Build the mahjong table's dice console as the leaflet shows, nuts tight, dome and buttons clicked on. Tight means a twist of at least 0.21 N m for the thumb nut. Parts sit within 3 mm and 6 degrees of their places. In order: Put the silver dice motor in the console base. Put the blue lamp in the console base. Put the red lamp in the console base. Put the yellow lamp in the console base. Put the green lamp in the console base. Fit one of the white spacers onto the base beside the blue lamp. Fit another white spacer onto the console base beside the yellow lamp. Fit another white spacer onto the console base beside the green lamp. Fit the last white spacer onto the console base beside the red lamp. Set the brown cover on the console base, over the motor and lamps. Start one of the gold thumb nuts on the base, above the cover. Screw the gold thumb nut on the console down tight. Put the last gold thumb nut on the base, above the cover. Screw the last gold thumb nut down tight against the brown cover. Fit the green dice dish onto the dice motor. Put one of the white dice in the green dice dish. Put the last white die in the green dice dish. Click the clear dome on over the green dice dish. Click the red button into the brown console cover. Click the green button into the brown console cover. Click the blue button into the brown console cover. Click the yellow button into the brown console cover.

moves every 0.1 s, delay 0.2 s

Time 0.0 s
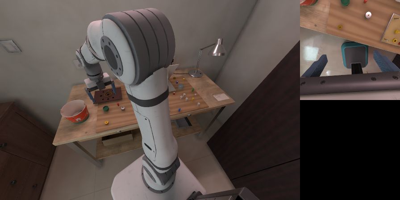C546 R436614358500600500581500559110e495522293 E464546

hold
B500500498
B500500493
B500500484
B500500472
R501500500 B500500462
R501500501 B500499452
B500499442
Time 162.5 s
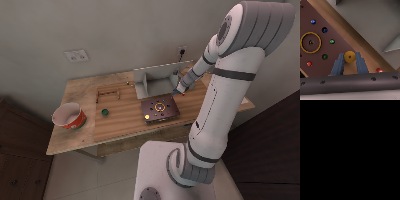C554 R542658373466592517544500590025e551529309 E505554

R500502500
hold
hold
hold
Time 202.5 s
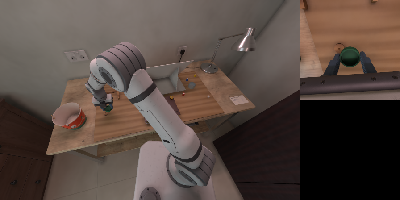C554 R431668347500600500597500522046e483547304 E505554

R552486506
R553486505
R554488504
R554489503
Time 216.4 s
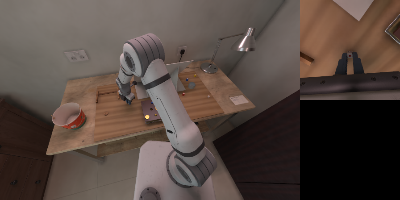C554 R460679366500600500581500442012e496548318 E505554

R538472488500483500500
R539472487500480499500
R540472487500478499500
R540473486499477499500
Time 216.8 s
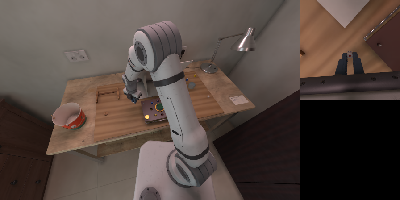C554 R474669362499600500591501458012e506538312 E505554

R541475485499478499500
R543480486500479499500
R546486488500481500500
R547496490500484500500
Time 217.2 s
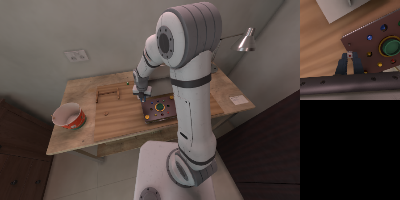C554 R489658357500600500599500486012e519528301 E505554

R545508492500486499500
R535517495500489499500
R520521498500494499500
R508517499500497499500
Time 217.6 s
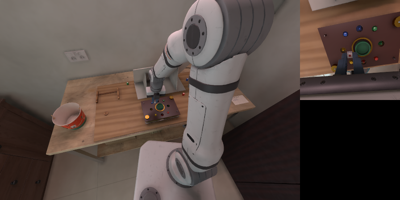C554 R511655351499600500599501516012e529523296 E505554

R502510500
R500505500
hold
hold
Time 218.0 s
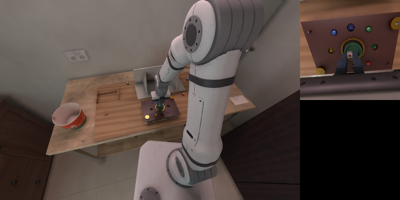C554 R517662350500600500598500522012e530525300 E505554

hold
R500500500500499500500
R500502500500498500500
R500505500
R500506499
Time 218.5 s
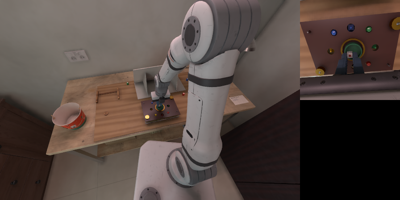C554 R517662350500600500597500522012e529526301 E505554

R500507499
R500507500
hold
hold
